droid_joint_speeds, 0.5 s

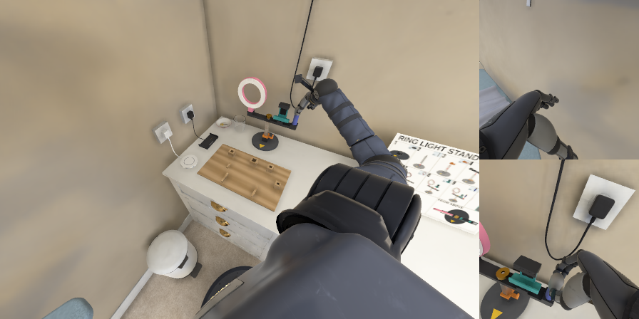R joints -18 60 42 91 38 -70 58, 424 -720 270, 34 4 -94, 31 -95 8, 22, tips 15 28 124, 24 65 126, 6 64 125, -10 43 56, -22 42 51. L joints 72 117 -68 135 46 -53 133, 427 500 429, 76 -21 -61, -26 -96 0, 96, tips 15 12 123, 21 -106 124, 4 -106 125, -13 -107 122, -28 -104 102. Torso joints 795. Base. Head -42 49. Camera 107 -52 703, 48 -43 -76, -67 -74 0

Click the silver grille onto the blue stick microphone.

[0.00, 0.00, 0.00, 0.00, 0.00, 0.00, 0.00, 0.59, -0.003, -0.030, 0.002, 0.002, 0.027, 0.002, 0.000, 0.026, 0.002, 0.000, -0.001, 0.006, -0.001, -0.002, 0.002, 0.00, 0.00, 0.00, 0.00, 0.00, 0.00, 0.00, 0.00, 0.000, 0.000, 0.000, 0.000, 0.000, 0.000, 0.000, 0.000, 0.000, 0.000, 0.000, 0.000, 0.000, 0.000, 0.000, 0.000, 0.000, 0.000, 0.000, 0.00, 0.00]
